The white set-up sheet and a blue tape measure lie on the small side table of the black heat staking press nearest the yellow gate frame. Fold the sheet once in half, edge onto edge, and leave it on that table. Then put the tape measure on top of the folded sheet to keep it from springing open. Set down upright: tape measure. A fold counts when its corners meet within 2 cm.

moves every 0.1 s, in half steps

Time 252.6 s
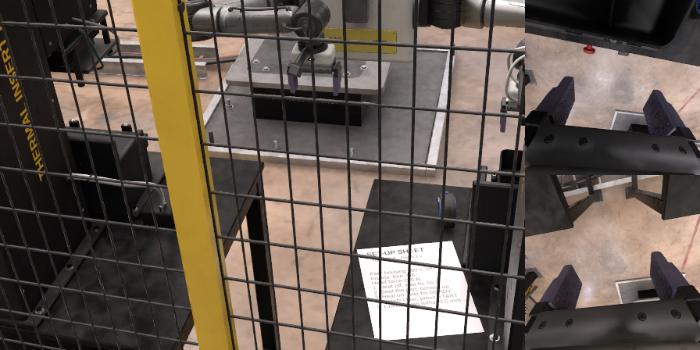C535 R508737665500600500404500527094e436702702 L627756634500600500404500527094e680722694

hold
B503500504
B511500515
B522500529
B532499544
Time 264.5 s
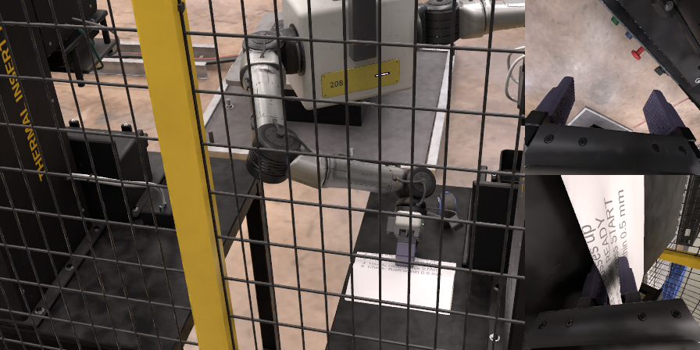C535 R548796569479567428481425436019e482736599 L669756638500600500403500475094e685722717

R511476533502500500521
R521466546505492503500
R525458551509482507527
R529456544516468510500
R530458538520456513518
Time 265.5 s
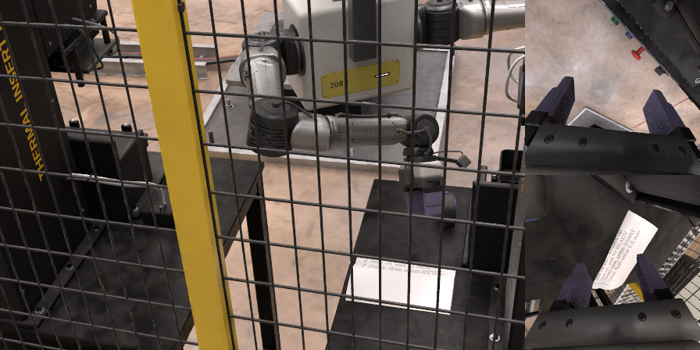C535 R563776590504585448543451424062e483719598 L669756638500600500403500475094e685722717

R531478536524450515500
R529486536522450515500
R529490536523450517500
R527496535525448517500
R527502535525448517500
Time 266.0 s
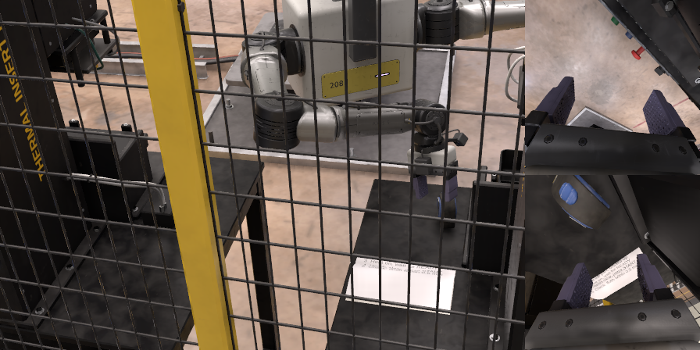C535 R571773599510595471580475445062e486716599 L669756638500600500403500475094e685722717

R527508537525450517500
R527512537524450515500
R527514537522450515500
R525514535522452515500
R520510527518460514500e533510505
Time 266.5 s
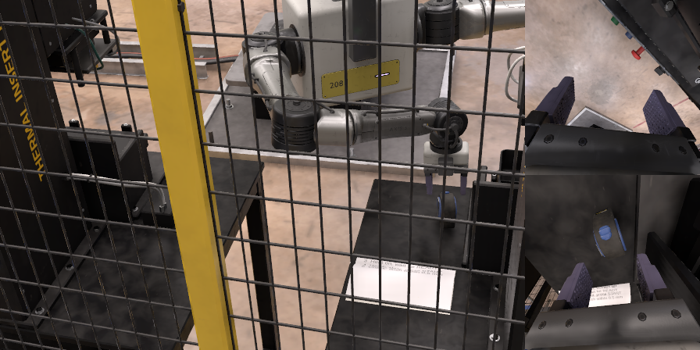C535 R578776609503600496599496484062e495720600 L669756638500600500403500475094e685722717

R513506518513472508500e525504505
R505504509507486505500
hold
hold
hold
R498520502500496500500
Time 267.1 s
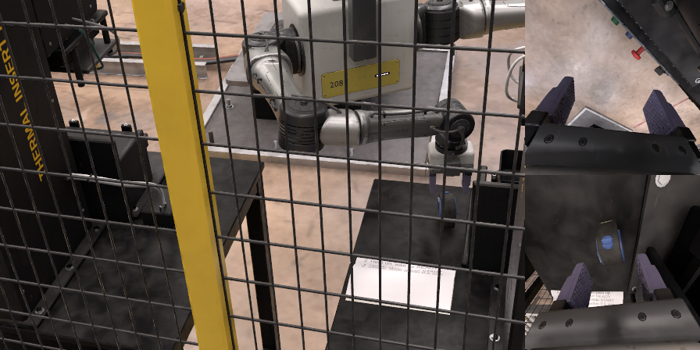C535 R579777611500600500600500493062e498721600 L669756638500600500403500475094e685722717

R497544505500494500500
R497570507500494500500
R499580504
R500564502
R500536500
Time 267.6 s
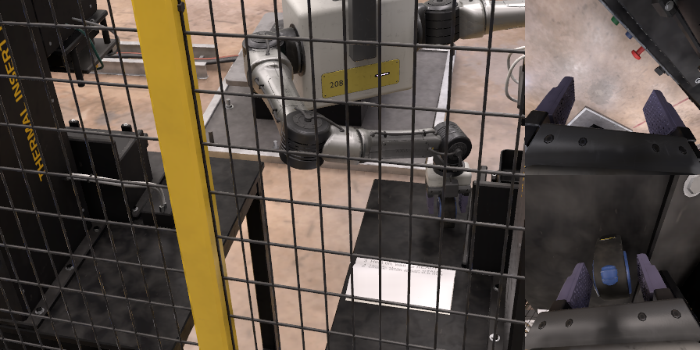C535 R578792612500600500600500497062e499730601 L669756638500600500403500475094e685722717

R500514498
R500504498
hold
R500500500500500500460
R500500502500500500460
R500500500500500500460
R500500500
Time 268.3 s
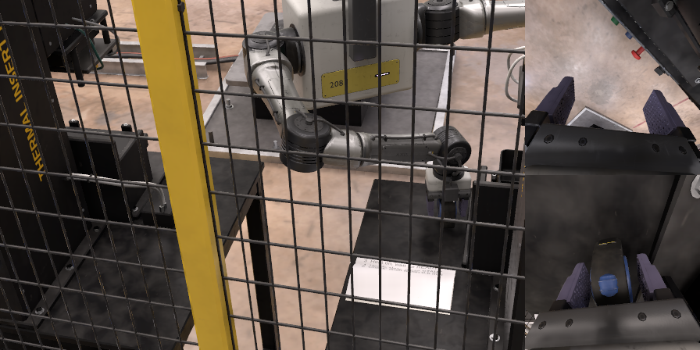C535 R578795612500600500600500496062e499732601 L669756638500600500403500475094e685722717

Re502490500
R500500500500500500460
R500498500500500500460
R500500500500500500463
hold
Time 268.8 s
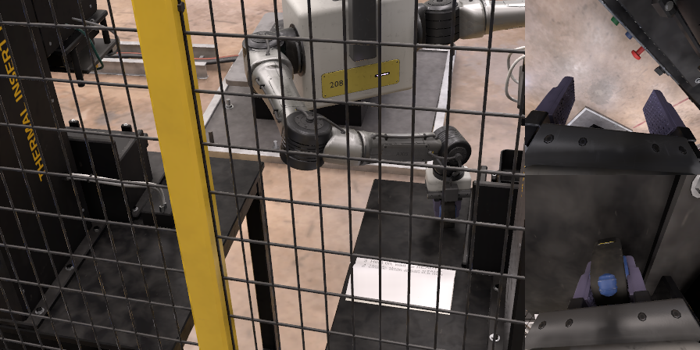C535 R578795612500600500600500496032e499730601 L669756638500600500403500475094e685722717

hold
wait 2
R500480500
R500456500
R499426494
R492410485
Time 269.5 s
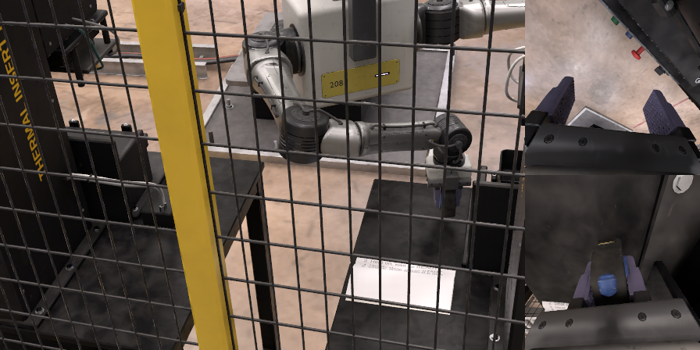C535 R578784611500600500600500496032e499726600 L669756638500600500403500475094e685722717

R476418459
R460444431
R447474411500500500500
R442494405e445492494
R440502403
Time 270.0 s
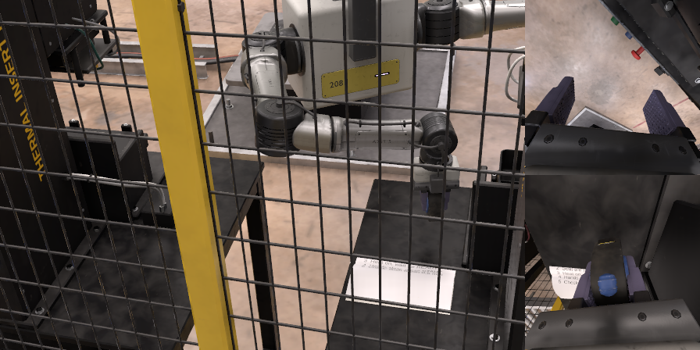C535 R566774591500600500600500497032e486720598 L669755638500600500403500475094e685722717

R442502401
R442504401
R442504403
R442504403
R444502405
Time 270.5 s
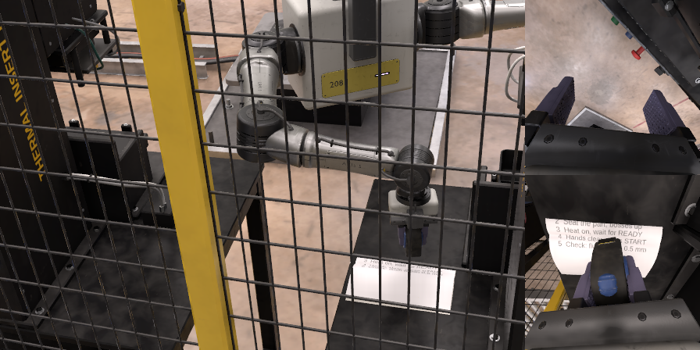C535 R550776565500600500600500497032e476722598 L669756638500600500403500475094e685722717

R455500426
R471500450e496498501
R486500476e500496500
R497498492e502494500
hold
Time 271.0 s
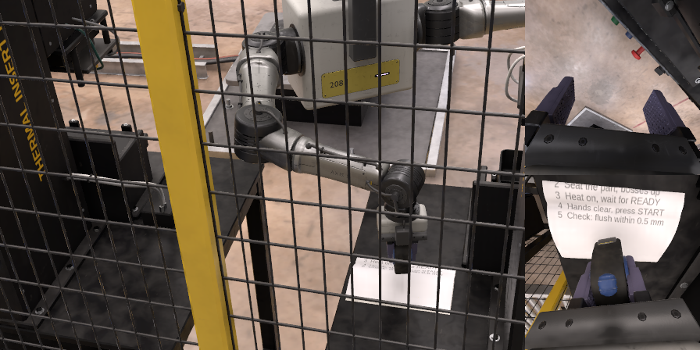C535 R544776556500600500600500497032e475722598 L669756638500600500403500475094e685722717

hold
R500530500
R502562500
R500576502
R500568502
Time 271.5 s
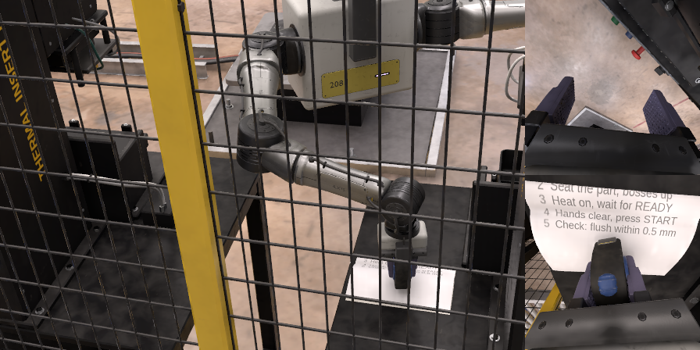C535 R545787556500600500600500497032e476728598 L669756638500600500403500475094e685722717

R500550498
R500532498
R502512498
R500504500
hold
hold
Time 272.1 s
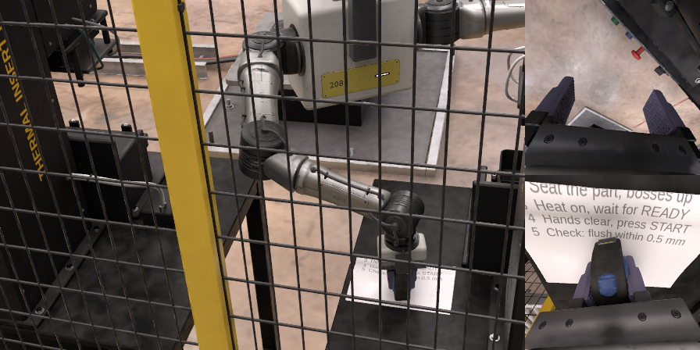C535 R544795555500600500600500497032e477733598 L669756638500600500403500475094e685722717

hold
R500500500500500500530
hold
hold
hold
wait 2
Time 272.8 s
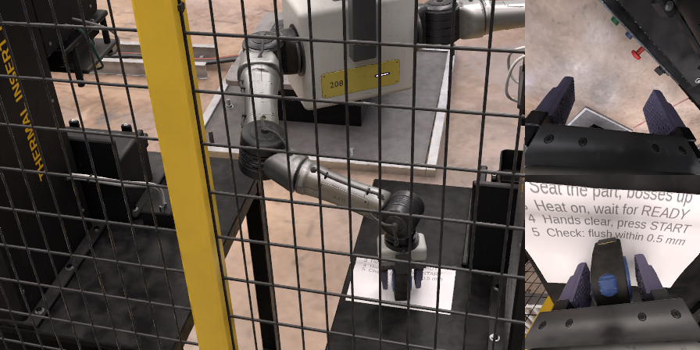C535 R544795555500600500600500497061e477733598 L669756638500600500403500475094e685722717

hold
hold
R500490500
R500474500
R500448500e494464499
R500422500
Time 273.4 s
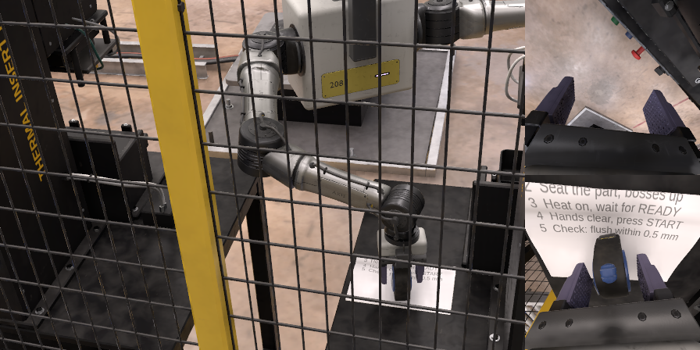C535 R545789556500600500600500497062e476729598 L669756638500600500403500475094e685722717

R499406510
R499406533
R498416559
R497430579e464456505
R497448579e467462507
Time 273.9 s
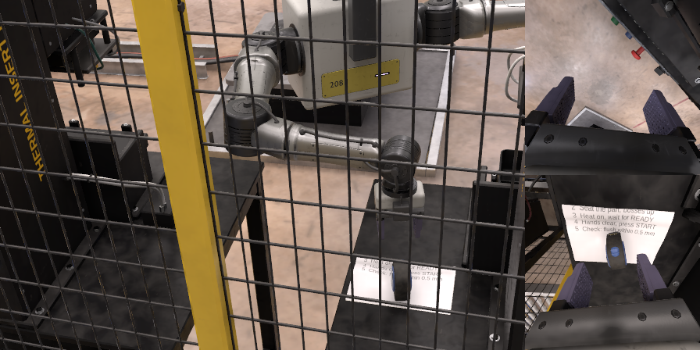C535 R544766567500600500600500497062e469717599 L669756638500600500403500475094e685722717

R498464559e480474505
R499482535e488488504
R500492514
hold
hold
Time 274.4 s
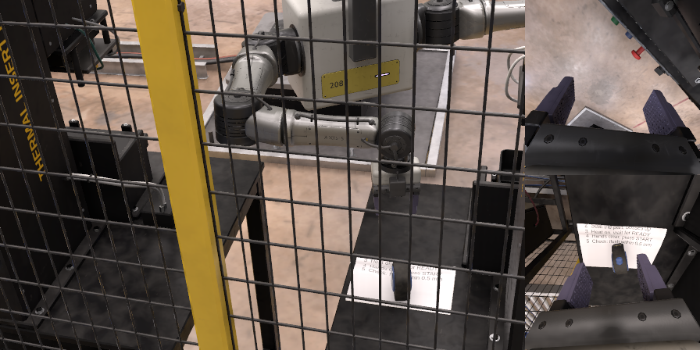C535 R544761575500600500600500497062e466713600 L669756638500600500403500475094e685722717

hold
hold
hold
hold
hold
